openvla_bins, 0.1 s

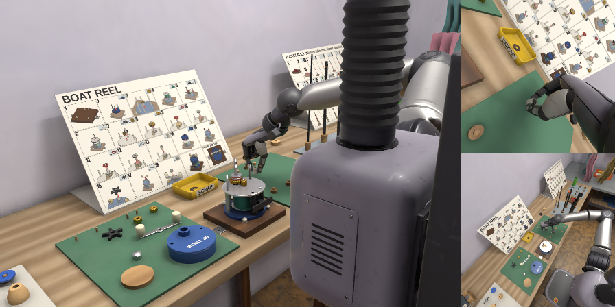R 63 37 1014, 5 94 35, -83 -15 54, 3, tips 13 27 104, 14 49 105, 6 38 53, -8 35 48. Base. Camera 429, -5 -94 -35

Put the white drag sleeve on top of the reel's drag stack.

126 118 119 128 121 125 0 128 128 128 128 128 128 128 128 128 128 129 127 128 128 128
